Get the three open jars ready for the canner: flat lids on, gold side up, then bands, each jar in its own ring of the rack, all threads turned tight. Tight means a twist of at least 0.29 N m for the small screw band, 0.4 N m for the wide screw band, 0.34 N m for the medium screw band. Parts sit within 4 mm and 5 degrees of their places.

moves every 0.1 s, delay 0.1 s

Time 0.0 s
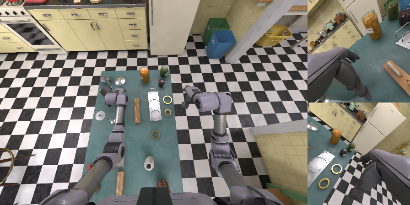C568 R549650317500600500497500600096t515488623i526605624m505606625r484606622l460602603e583645233 L434701344500600500503500400096t515512623i526395624m505394625r484394622l460398603e448646240

hold
L501490499502501501500
L503473497504503503500
L493460492505501503500
L473453486504496502500
L456463483500491500500
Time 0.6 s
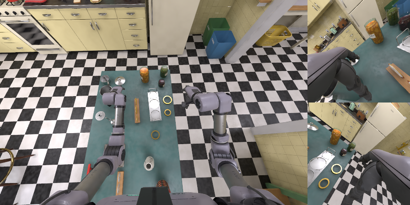C568 R547647320500600500497500600096t515488623i526605624m505606625r484606622l460602603e580642236 L430686344497600506502506400096t515512623i526395624m505394625r484394622l460398603e446644240

L450477485497488497500
L457489489496489497500
L469496492497493498500
L483499495
hold
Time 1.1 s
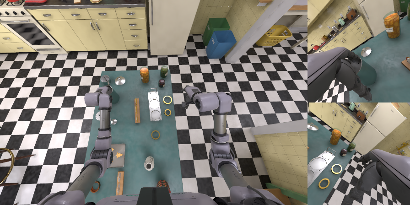C568 R550650317500600500497500600096t515488623i526605624m505606625r484606622l460602603e583645233 L412680335499600502518502402096t515512623i526395624m505394625r484394622l460398603e433648233

hold
hold
hold
hold
B501497502
B503493505
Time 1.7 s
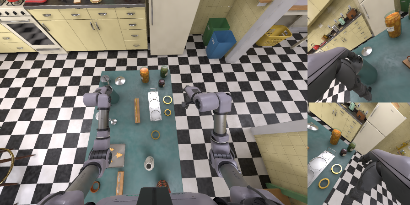C568 R549650317500600500497500600096t515488623i526605624m505606625r484606622l460602603e583645233 L412680335499600502518502402096t515512623i526395624m505394625r484394622l460398603e432648232

B505488508
B507483511
L500500500 B509478514
B511473517
B512469519
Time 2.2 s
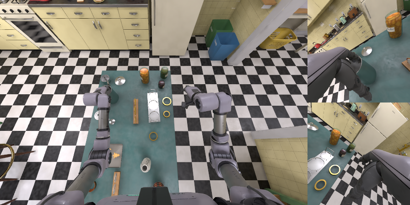C568 R550651318500600500497500600096t515488623i526605624m505606625r484606622l460602603e582646232 L412681335499600502518502402096t515512623i526395624m505394625r484394622l460398603e431649233

B514465523
B517461526
B519457528
B521452531
B521449533
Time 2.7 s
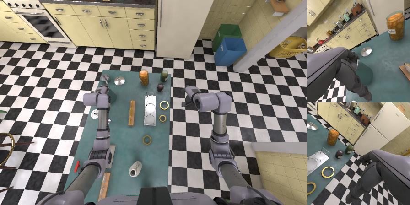C568 R555649321500600500496500600096t515488623i526605624m505606625r484606622l460602603e586644235 L417679338499600502519502402096t515512623i526395624m505394625r484394622l460398603e435646235

B523446536
B524443537
B526441539
B527438540
B528435542
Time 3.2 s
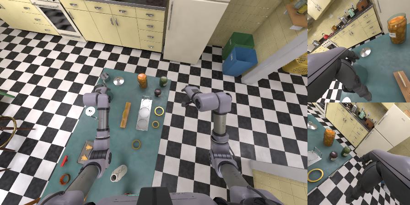C568 R551647319500600500495500600096t515488623i526605624m505606625r484606622l460602603e583642232 L413677333499600502520502402096t515512623i526395624m505394625r484394622l460398603e432645231

B529433544
B530432545
B531431545
B531430546
B532428547
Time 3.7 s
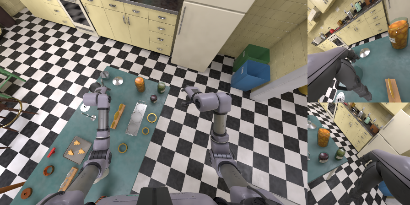C568 R552648320500600500495500600096t515488623i526605624m505606625r484606622l460602603e584643233 L414678335499600502520502402096t515512623i526395624m505394625r484394622l460398603e432646233

B532429547
B531429546
B531429547
B531429546
B531431545
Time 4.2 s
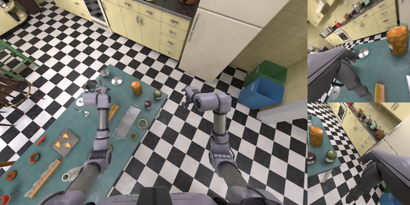C569 R552649319500600500495500600096t515488623i526605624m505606625r484606622l460602603e583644232 L413679334500600502520502402096t515512623i526395624m505394625r484394622l460398603e432647232

B530432545
B529434544
B528435543
B527437541
B526439539
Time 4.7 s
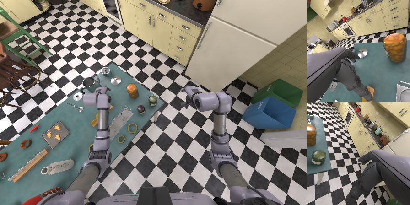C569 R553650319500600500495500600096t515488623i526605624m505606625r484606622l460602603e585645232 L415680334499600502519502402096t515512623i526395624m505394625r484394622l460398603e433648232

B525443537
B524446535
B522450533
B520453531
B518457529
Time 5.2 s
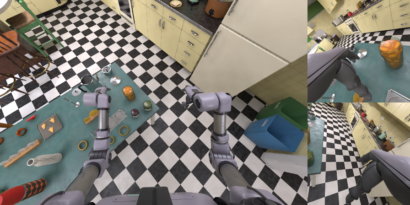C568 R551648322500600500496500600096t515488623i526605624m505606625r484606622l460602603e583643236 L413678339499600502519502402096t515512623i526395624m505394625r484394622l460398603e432646236

B516461526
B514465522
B513468520
B511473517
B509479514
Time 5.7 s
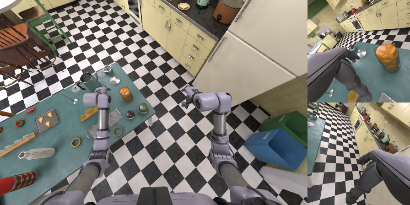C569 R551650315500600500497500600096t515488623i526605624m505606625r484606622l460602603e582645229 L413680333500600502517502402096t515512623i526395624m505394625r484394622l460398603e431647230

B507483511
B505488508
B503493505
hold
hold
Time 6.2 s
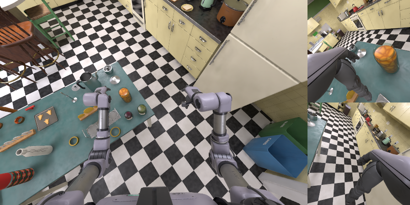C568 R552651317500600500497500600096t515488623i526605624m505606625r484606622l460602603e585646232 L414681334499600502518502402096t515512623i526395624m505394625r484394622l460398603e434648232

hold
hold
hold
R500503500e500503500 L500503500e500503500
R500511500e500511500 L500511500e500511500
R500519500e500519500 L500519500e500519500
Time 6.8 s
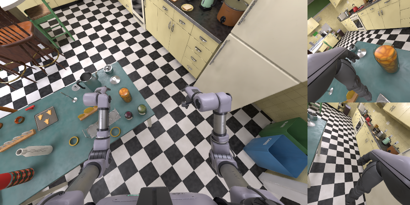C568 R552652317500600500497500600096t515488623i526605624m505606625r484606622l460602603e585646232 L414681335499600502518502402096t515512623i526395624m505394625r484394622l460398603e434648232

R500521500e500522501 L500522499e500522500
R500519500e500520501 L500519500e500520500
R500512500e500513501 L500512500e500513500
hold
hold
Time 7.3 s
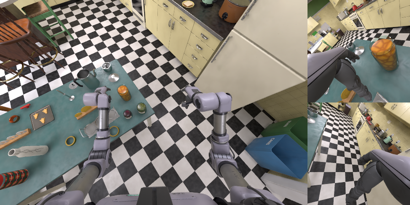C569 R550653314500600500498500600096t515488623i526605624m505606625r484606622l460602603e582648229 L412683332499600502517502401096t515512623i526395624m505394625r484394622l460398603e431650230

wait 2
L500500500
hold
Lr501508501l500501501
Lr503538496l504520506
Lr505562470l511551497
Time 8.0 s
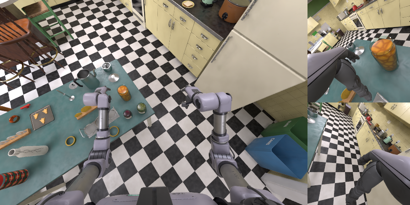C569 R550653314500600500498500600096t515488623i526605624m505606625r484606622l460602603e582648229 L412683332499600502517502401096t515512623i526395624m505394625r484400622l461400604e431650230

Lr504551450l512560470
Lr501525455l507538452
Lr500504475l502512465
Ll500501486
Lr500499496l500500495
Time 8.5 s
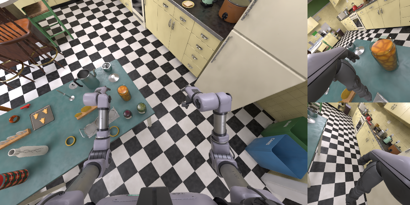C569 R550653314500600500498500600096t515488623i526605624m505606625r484606622l460602603e582648229 L412683332499600502517502401096t515512623i526395624m505394625r489460569l473463564e431650230

R494496502502500503500 L497500499t500497501i500503501m500503500
R484490505505499510500 L492501497500499500500t500493501i499507501m500507500r500500499l500499498
R470478507509499520500 L485502495t500491501i499509501m500510500
R457465508512498530500 L480502493500498500500t500490500i499510500m500511500
R449449507514498540500 L475502491500497501500t500490500i499509500m500511500
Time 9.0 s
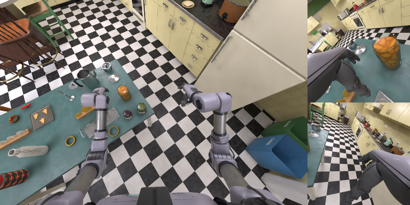C569 R540646316480598509498490599096t515488623i526605624m505606625r484606622l460602603e582648229 L408683331499600502518502402086t515504624i525404626m505403625r489460566l473463560e428650228

R449437503513498547500 L471503490501496501500t500489500i499510500m500510500
R456427497510498552500 L468504489501496501500t500489500i499510500m500510500
R465420492507498555500 L466503488501495501500t500489500i499510500m500510500
R480417489504497556500 L467502488501495501500t500489500i499510500m500511500
R494416487501496556500 L467503488501495501500t500490500i499510500m500511500
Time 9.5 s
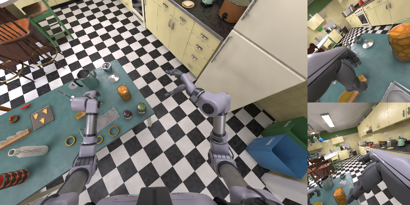C569 R516609316414546522511475596096t515488623i526605624m505606625r484606622l460602603e581648229 L392684326498600503526503403053t515487624i523420626m505419625r489460566l473463560e416649222

R509418486498494557500 L466504488501495501500t500490500i499511500m500511500
R522424487496493556500 L467503488501495501500t500491500i499511500m500511500
R535430489494492557500 L467503488501494501500t500490500i499507500
R545439491492491556500 L468503488501494501500t500491500i499506500m500505500
R555448495491490557500 L467504488501494501500t500496500m500504500
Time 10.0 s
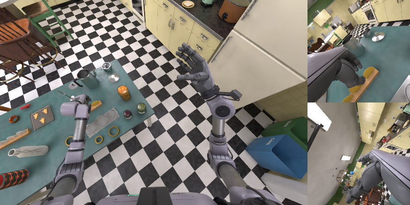C569 R525566309412454512516496599096t515488623i526605624m505606625r484606622l460602603e580649228 L375686320496600504535506406022t515472624i522435626m505435625r489460566l473463560e403644215

R561460500490489555500 L467505487501494501500t500501500i500503500m500501500
R566473505490488555500 L467505487501494501500t500493498i500506498m500505498r500500499l500500499
R570484509489488556500 L467506487501493501500t500498500i500501499m500501500r500500501
R565498512489489552500 L470506488501493501500i500499500r500500501
R558508514490489546500 L474507489501494500500
